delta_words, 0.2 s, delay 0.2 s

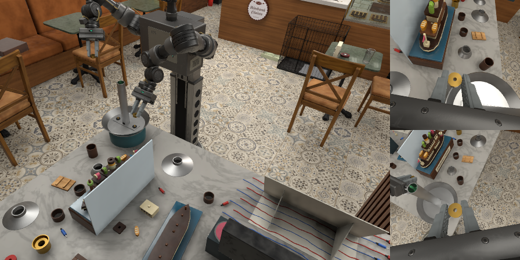R -469 594 1258, 5 79 -61, -100 0 -9, 24. L -243 792 1056, -38 70 -60, -84 0 54, 24. Base. Camera 1036, 3 64 77, 100 -5 0

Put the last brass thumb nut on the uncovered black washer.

R near 1 close 9 L left 12 down 44 away 35 cw 27 close 9 B500500500
